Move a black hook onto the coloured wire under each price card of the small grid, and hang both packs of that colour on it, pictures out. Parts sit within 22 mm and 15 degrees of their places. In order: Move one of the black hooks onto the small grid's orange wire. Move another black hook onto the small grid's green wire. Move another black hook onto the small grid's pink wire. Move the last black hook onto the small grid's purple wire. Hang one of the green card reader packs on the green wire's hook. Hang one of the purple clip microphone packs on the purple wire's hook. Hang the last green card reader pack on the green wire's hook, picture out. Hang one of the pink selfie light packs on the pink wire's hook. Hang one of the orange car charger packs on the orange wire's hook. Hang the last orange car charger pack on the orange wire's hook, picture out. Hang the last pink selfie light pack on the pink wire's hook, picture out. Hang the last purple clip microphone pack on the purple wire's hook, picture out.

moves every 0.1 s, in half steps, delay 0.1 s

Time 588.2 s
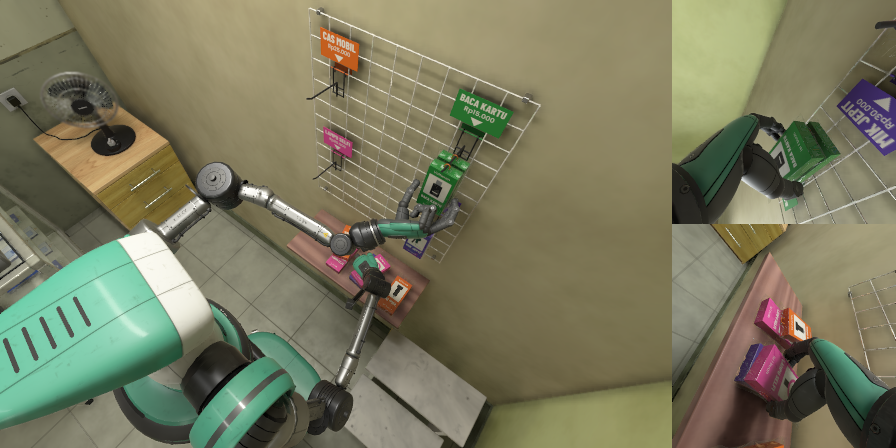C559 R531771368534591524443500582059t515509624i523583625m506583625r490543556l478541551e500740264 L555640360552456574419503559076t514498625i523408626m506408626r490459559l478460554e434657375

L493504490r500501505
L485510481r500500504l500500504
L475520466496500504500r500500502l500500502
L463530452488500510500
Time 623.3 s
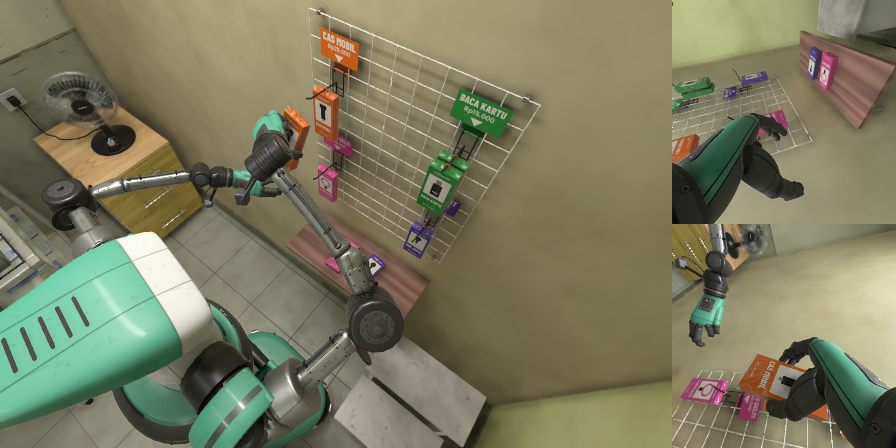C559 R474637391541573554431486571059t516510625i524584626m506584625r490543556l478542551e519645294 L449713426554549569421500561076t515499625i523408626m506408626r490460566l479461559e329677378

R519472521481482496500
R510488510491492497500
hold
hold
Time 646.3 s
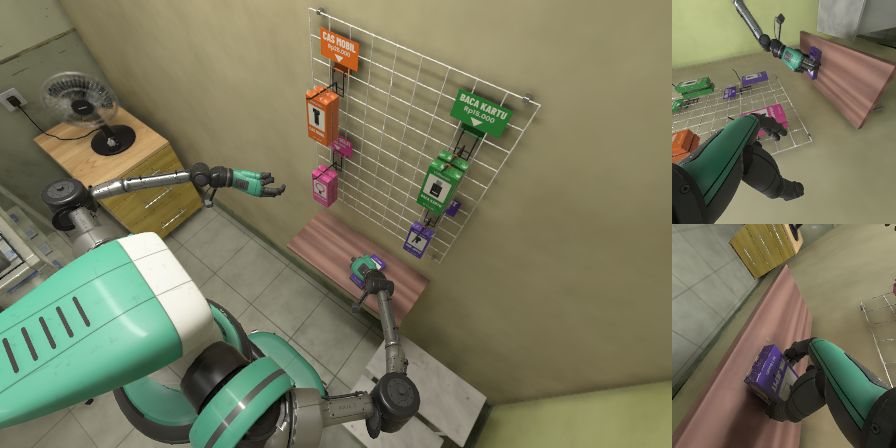C559 R528777371529591530430499572063t515506625i523584625m506585625r490540566l479539559e533700263 L449713426554549569421500561076t515499625i523408626m506408626r490460566l479461559e329678378

Ri501495500
Rt500501500i500499500m500499500
Rt500506500i500498500m500497499r500500499l500500499
Rt501511500i500496500m500495499r500500497l500500497
R500502500t501512500i500494500m500495499
Ri500493500r500500497
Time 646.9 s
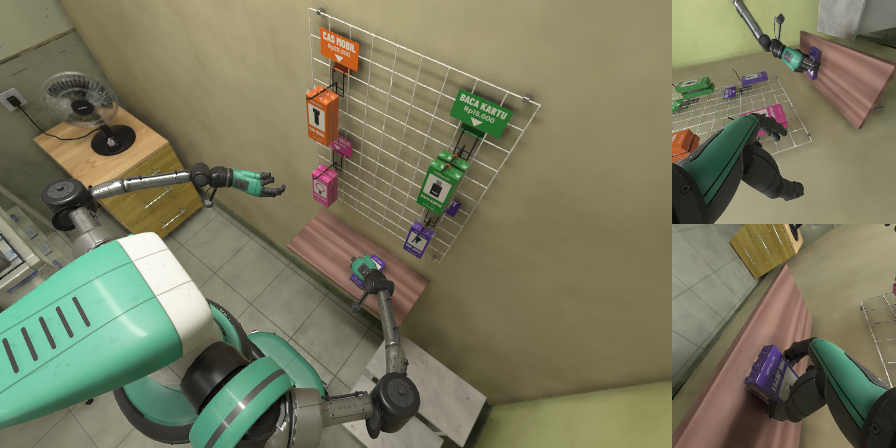C559 R529777371529591530430499572061t515508625i524583625m506583625r490540565l479539558e534700263 L449713426554549569421500561076t515499625i523408626m506408626r490460566l479461559e329678378

Rt500511499i500492500m500493499r500500497l501501498
Rl501501498
Rr500500497l501501498
hold
Rm500494499r500501497l500500498
hold
R501496499r500501498l500500498
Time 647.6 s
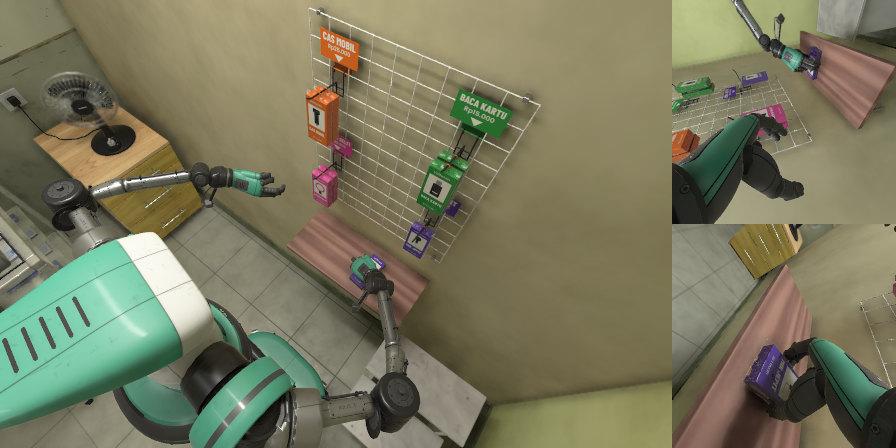C559 R528777371529591530430499572059t515509624i524582625m506583625r490540559l479541553e533700263 L449713426554549569421500561076t515499625i523408626m506408626r490460566l479461559e329678378

R500486497501498499500
R495464490505498494500
R489440479510498490500r500501499l500501499
R486428459516498485500
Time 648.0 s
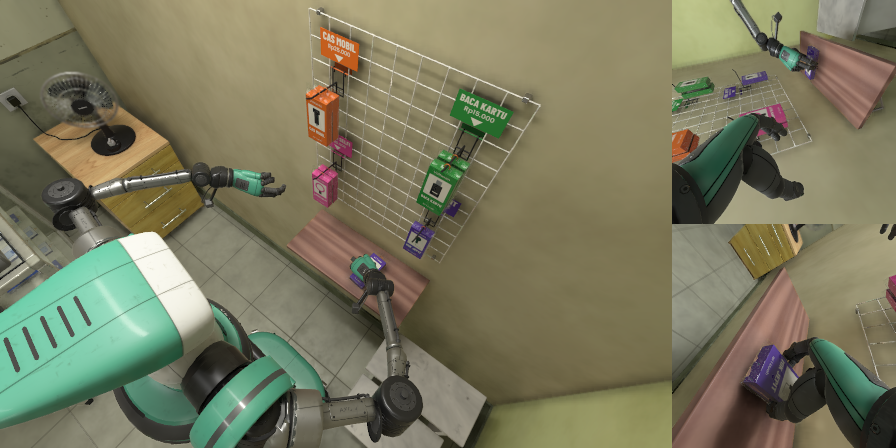C559 R528773370531589532430499571059t515508624i524582625m507582625r490541557l478541552e534699261 L449713426554549569421500561076t515499625i523408626m506408626r490460566l479461559e329678378

R481426436523498481500
R476428417526496478500t501512500r499501499
R475426412527496476500
R481426417529496475500
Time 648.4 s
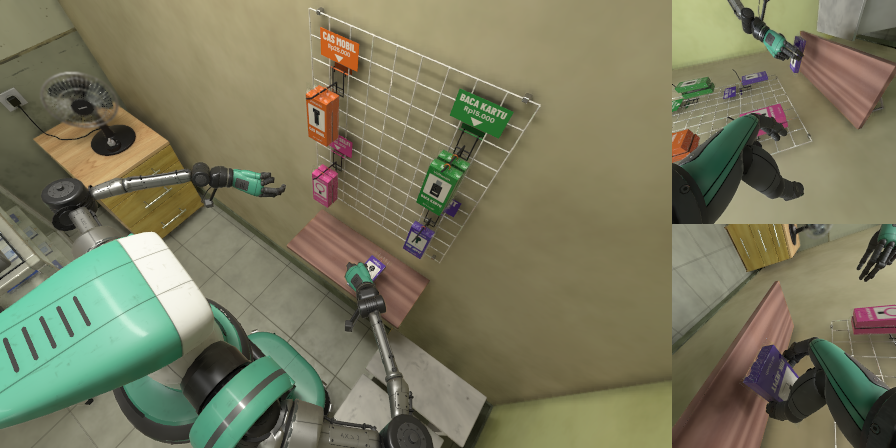C559 R525759359541580545428498570059t515508624i524582625m507582625r490542556l478542551e535693243 L449713426554549569421500562076t515499625i523408626m506408626r490460566l479461559e329678378

R487428425530496473500
R496430439529496475500
R507432452527496476500
R514438464526496478500
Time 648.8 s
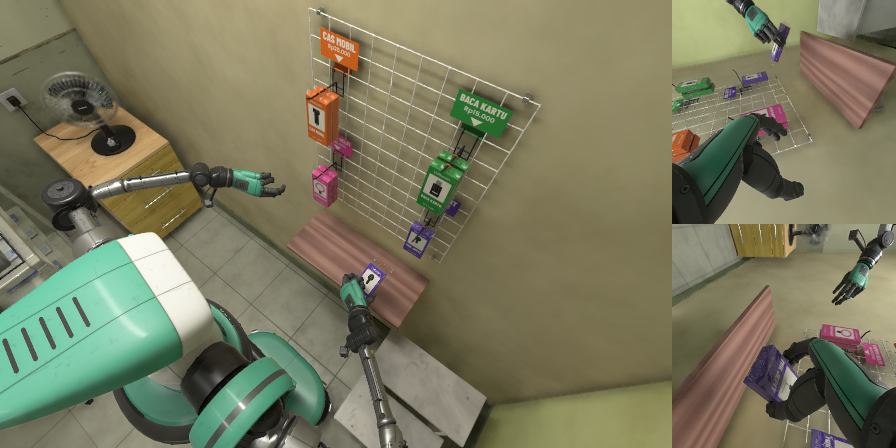C559 R523743344552560560426497567059t515508625i524582625m507582625r489542556l478542551e529686221 L449713426554549569421500562076t515499625i523408626m506408626r490460566l479461559e329678378

R516450477521496481500
R518458487516498485500
R518462492515500487500
R521462492515500487500
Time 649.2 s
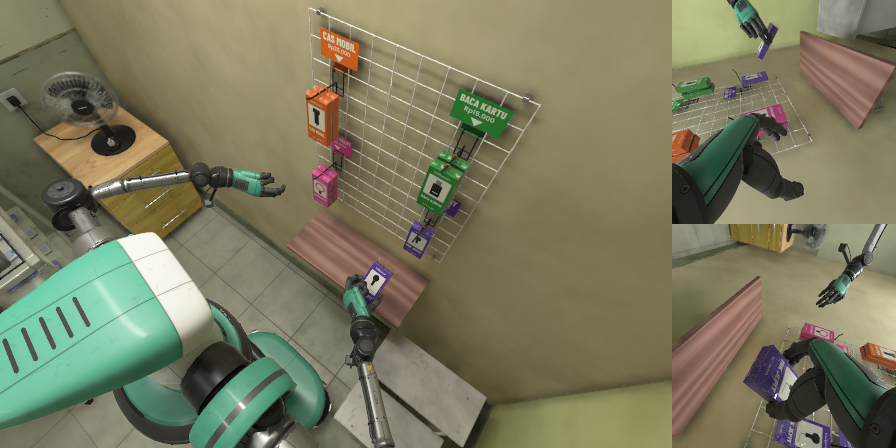C559 R527730339558542570424497565059t515508625i524582625m507582625r489542556l478542551e524680212 L449713426554549569421500561076t515499625i523408626m506408626r490460566l479461559e329678378

R521458492518498484500
R524454492519498482500
R525452491519498482500e490476488 Le499500501
R531442493522498479500
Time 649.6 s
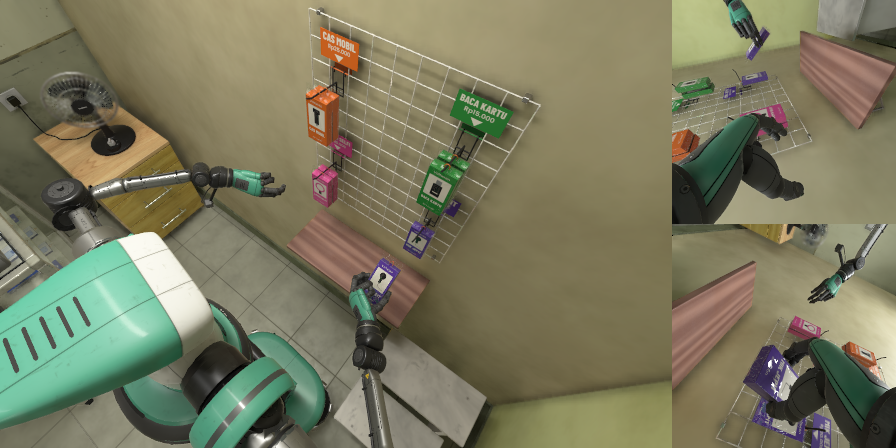C559 R531721338561527575423498564059t515508625i524582625m507582625r489542556l478542551e522676209 L449713426554549569421500561076t515499625i523408626m506408626r490460566l479461559e329678378

R535434494526498478500
R540430507527498476500
R542436520525498476500
R534452526519498482500
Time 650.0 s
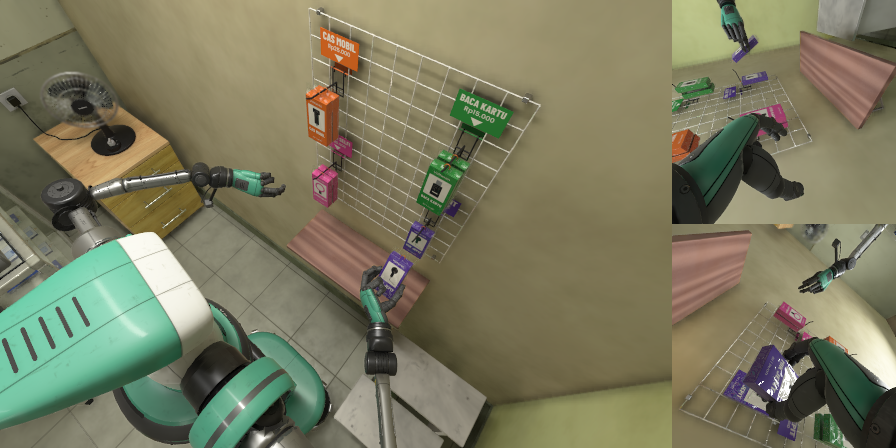C559 R539708338562504578422499562059t515508625i524582625m507582625r489542556l478542551e520672207 L449713426554549569421500561076t515499625i523408626m506408626r490460566l479461559e329678378

R523470522512498490500
R512486514
R504494504
R499498499501502499500
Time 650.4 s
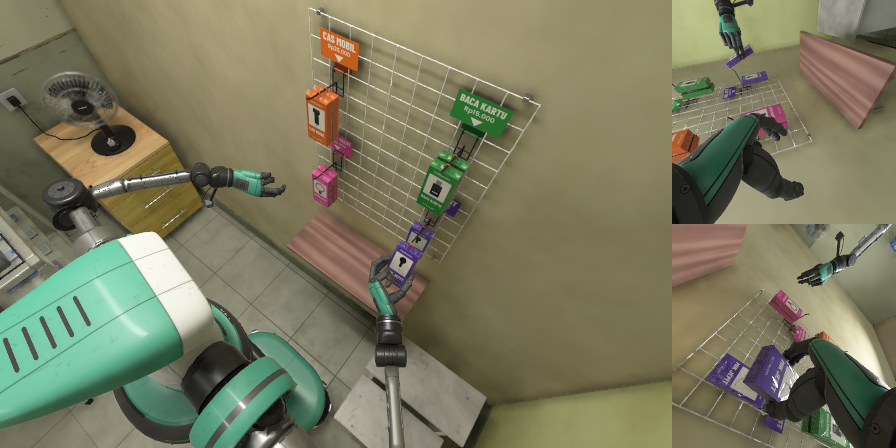C559 R543702342561494579421499561059t515508625i524582625m507582625r489542556l478542551e523675210 L449713426554549569421500561076t515499625i523408626m506408626r490460566l479461559e329678378

hold
R500500500500500500500
hold
hold
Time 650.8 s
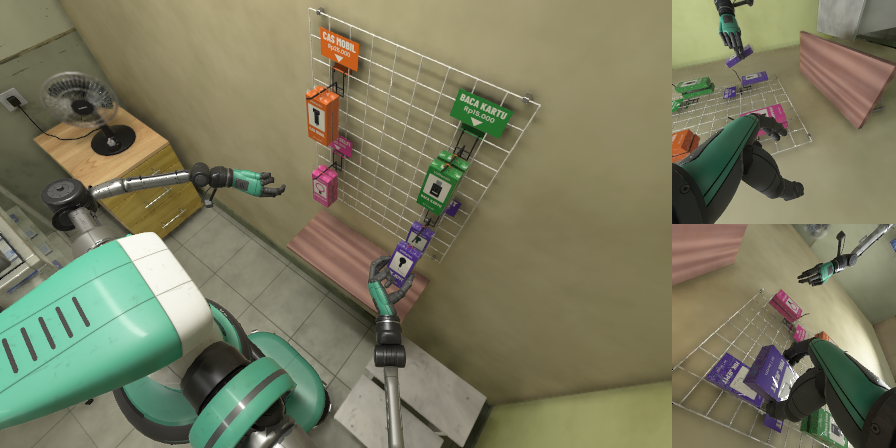C559 R543702342561494579421499562059t515508625i524582625m507582625r489542556l478542551e523675210 L449713426554549569421500561076t515499625i523408626m506408626r490460566l479461559e329678378

hold
R500504508
R502508515500498503500
R505512521
R508514524500498503500
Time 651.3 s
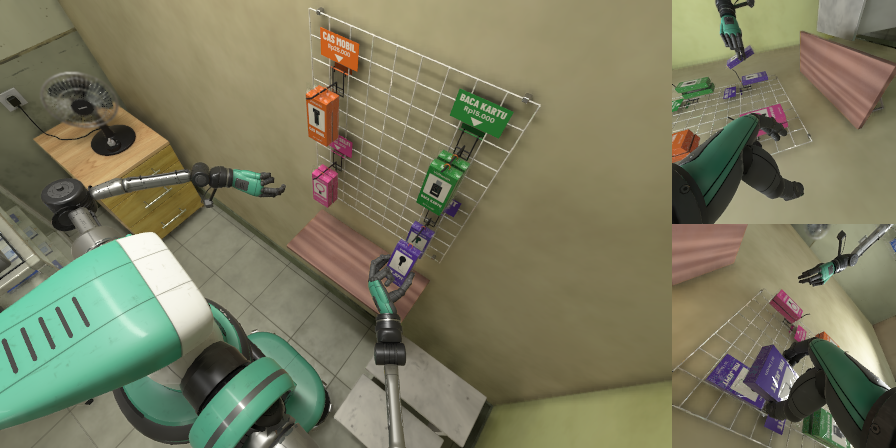C559 R543703343561494579421499561059t515508625i524582625m507582625r489542556l478542551e524677211 L449713426554549569421500561076t515499625i523408626m506408626r490460566l479461559e328678378

R511514521501498501500
R511512518
R510512515501500499500
R512512517
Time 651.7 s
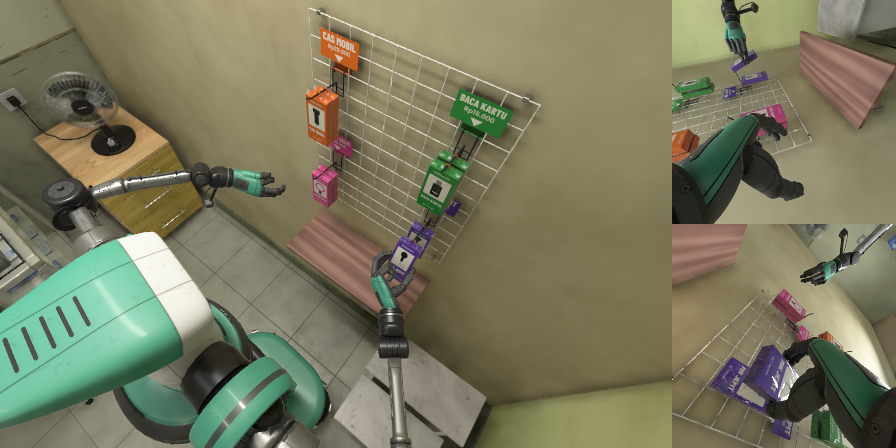C559 R545706348560494580420497560059t515508625i524582625m507582625r489542556l478542551e526681214 L449713426554549569421500561076t515499625i523408626m506408626r490460566l479461559e329678378

R513512518504500496500
R516510518510500493500
R515512519515500490500
R518512522518500487500
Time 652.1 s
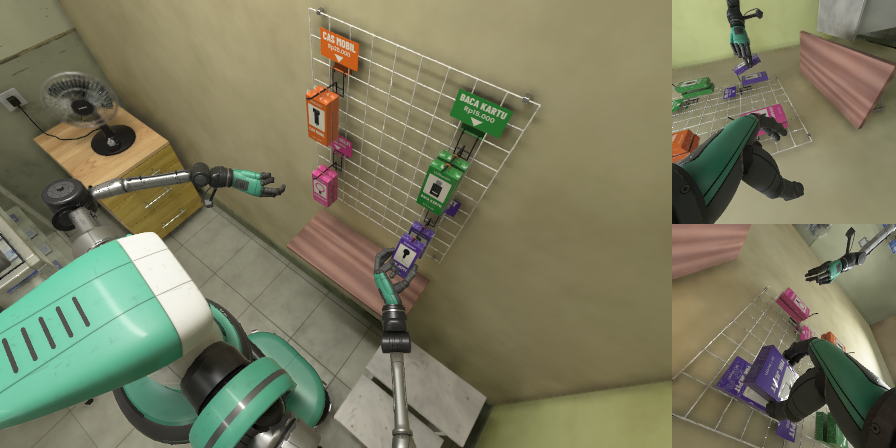C559 R548708351560490579420498560059t515508625i524582625m507582625r489542556l478542551e528686218 L449713426554549569421500561076t515499625i523408626m506408626r490460566l479461559e328678378

R518510525519500485500t502512499i499493499m500495500r500501500
R521508528521500484500
R524510530523500481500
R525510532523500481500
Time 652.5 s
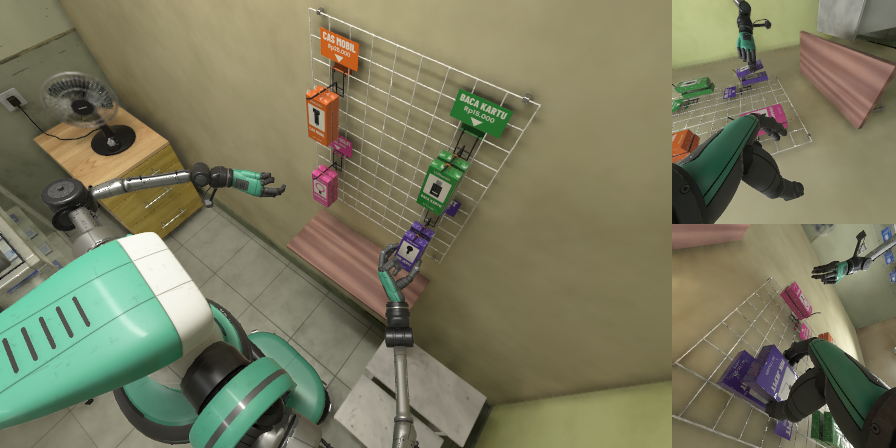C559 R552709356558473577420497560059t516508624i524582625m507582626r490543556l478542551e529693225 L449713426554549569421500561076t515499625i523408626m506408626r490460566l479461559e329678378

R518510525515500487500
R509508514
R503506503
Rt499512500
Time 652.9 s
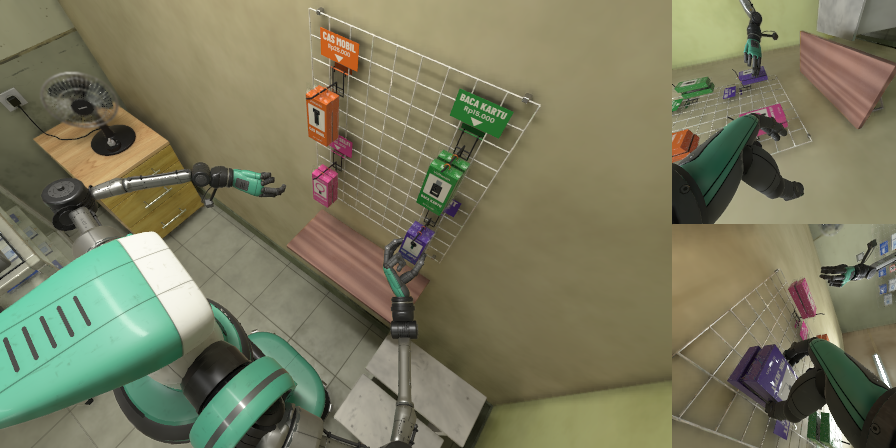C559 R555711361555460573420498559059t517508624i524582625m507582626r490543556l478542551e530700233 L449713426554549569421500561076t515499625i523408626m506408626r490460566l479461559e329678378

hold
R500500500
hold
hold
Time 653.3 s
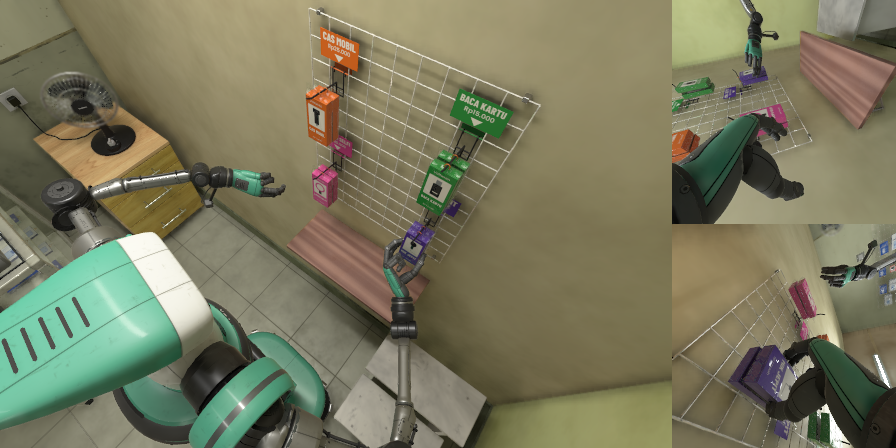C559 R555712361555460573420498559059t516508625i524581625m507582626r490543556l478542551e530700233 L449713426554549569421500561076t515499625i523408626m506408626r490460566l479461559e328678378

Rt500509500i499496500m500497500
Rt500503500i500498500m500499500
Rt500499500i500501500m500501500
Rt500499500i500501500m500501500
Rt500498500i500502500m500502500
Rt500498500i500502500m500503500
Rt500495500i500507500m500507500r500499501l500499501
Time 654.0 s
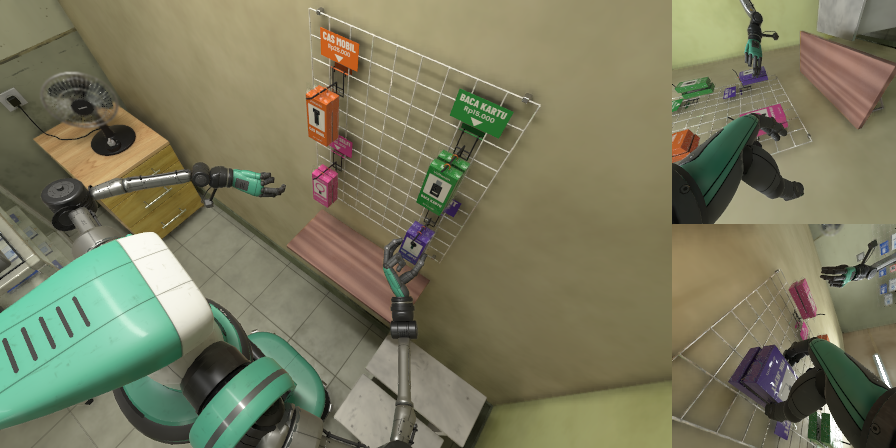C559 R555712361555460573420498559063t516506625i523583625m507584626r490543556l478542551e530700233 L449713426554549569421500561076t515499625i523408626m506408626r490460566l479461559e329678378

Rt500494500i500508500m500508500r500500503l500500503
Rt500497500i500507500r500499504l500499503
Ri500503500r501497505l501498506
R499500499t499501500r500498506
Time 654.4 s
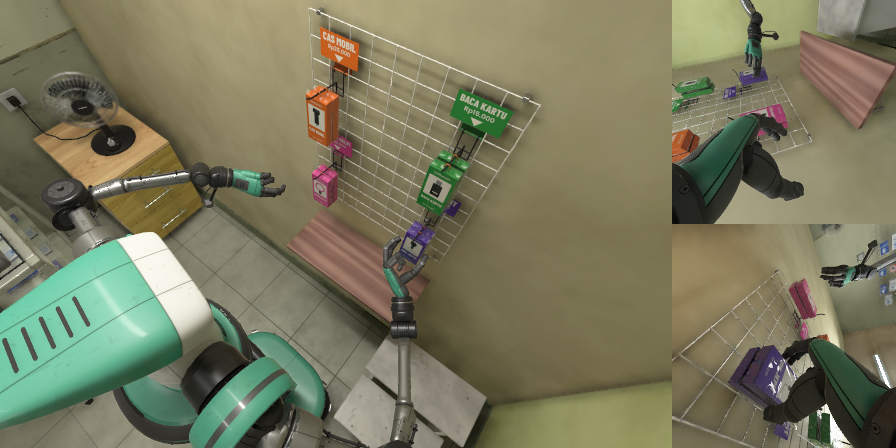C559 R555712361555460573420498559075t516500625i524591625m507591626r490542558l478541553e530700233 L449713426554549569421500561076t515499625i523408626m506408626r490460566l479461559e329678378

R494504492l500500503
R488508483r500501503l500500502
R476518470497500503500r500500502
R464526456493500507500
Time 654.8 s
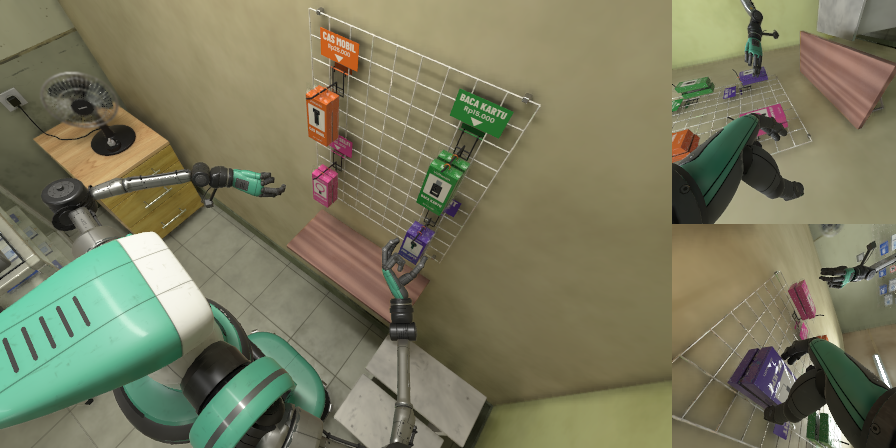C559 R554712359555460573420498560076t515501625i524592625m507592626r490540565l478540558e530700231 L449713426554549569421500561076t515499625i523408626m506408626r490460566l479461559e329678378

R461534448484500515500l501500501
R463532446477502519500
R477526449472506521500
R491518451474510522500
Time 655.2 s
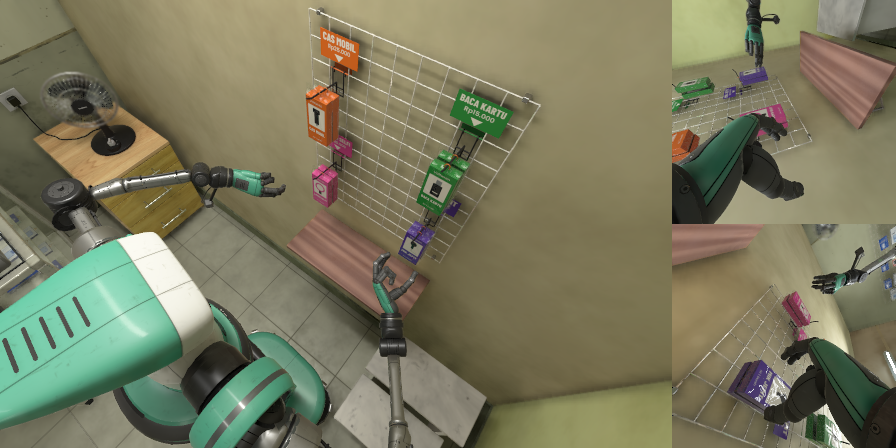C559 R547719350558473576420497560076t515501625i524592625m507592626r490540566l479539560e528694222 L449713426554549569421500561076t515499625i523408626m506408626r490460566l479461559e329678378

R511506453477516522500
R525498455480520522500
R538492459480522522500
R545486460481524521500
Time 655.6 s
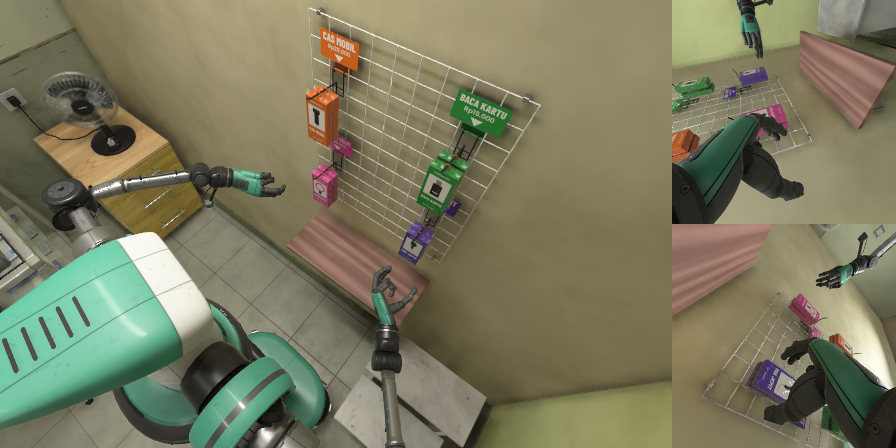C559 R549722340569495573427496568076t515501625i524592625m507592626r490540566l479539560e525683214 L449713426554549569421500561076t515499625i523408626m506408626r490460566l479461559e329678378

R554482460481522521500
R557480460480518522500
R551482468482508519500
R542484476486500515500
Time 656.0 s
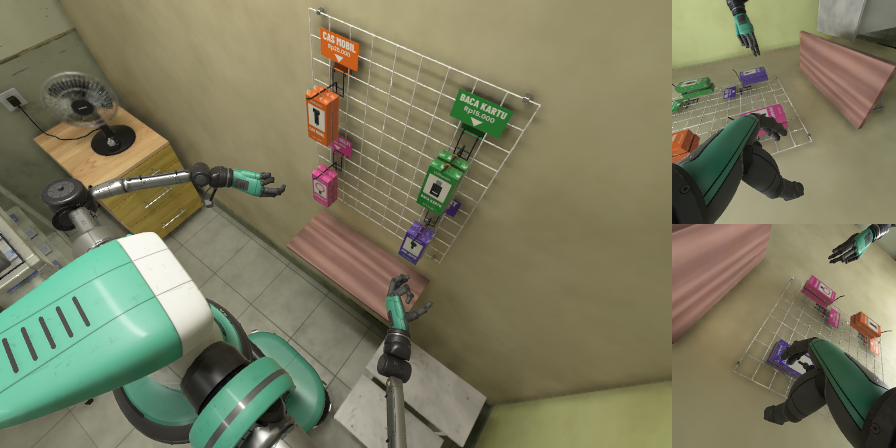C559 R558720332577513562437497578076t515501625i524592625m507592626r490540566l479539560e522673209 L449713426554549569421500561076t515499625i523408626m506408626r490460566l479461559e329678378

R537486480488498513500
R537486480488498510500
R538486483488496510500
R538488483489492512500
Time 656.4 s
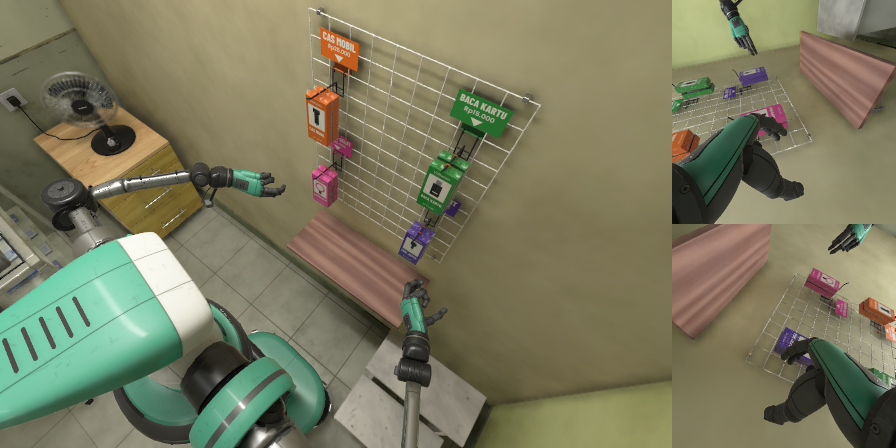C559 R566717327576527559439499579076t515501625i524592625m507592626r490540566l479539560e520668207 L449713426554549569421500561076t515499625i523408626m506408626r490460566l479461559e329678378

R532490489489488512500
R531488490489486512500
R538484489488480513500e511406570
R543482488486476515500e513406591
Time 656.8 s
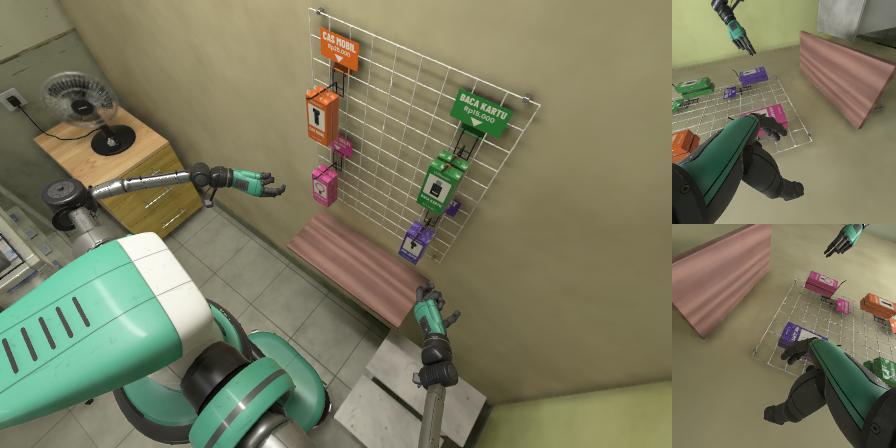C559 R573716324570537561434501575076t515501625i524592625m507592626r490540566l479539560e521654213 L449713426554549569421500561076t515499625i523408626m506408626r490460566l479461559e329678378

R538484494488478513500e513432586
R527490498492484509500e511466562
R514494497496490504500e505486532
Re502496513
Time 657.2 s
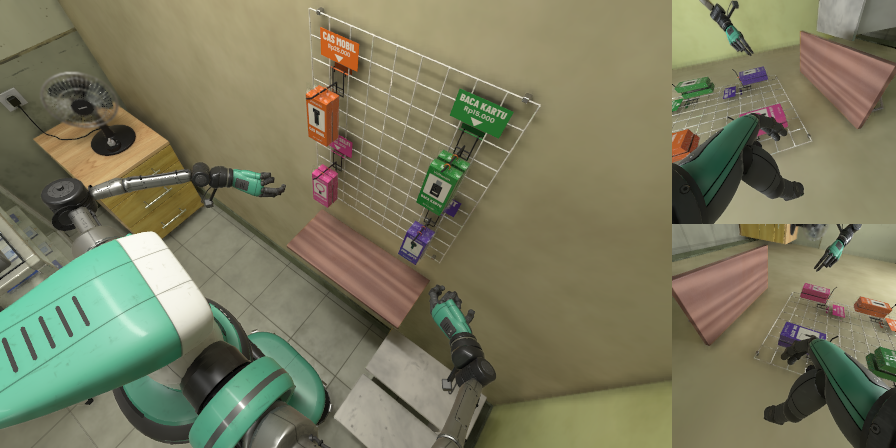C559 R581713323555550567423500563076t515501625i524592625m507592626r490540566l479539560e524640229 L449713426554549569421500561076t515499625i523408626m506408626r490460566l479461559e328677378

hold
hold
hold
hold
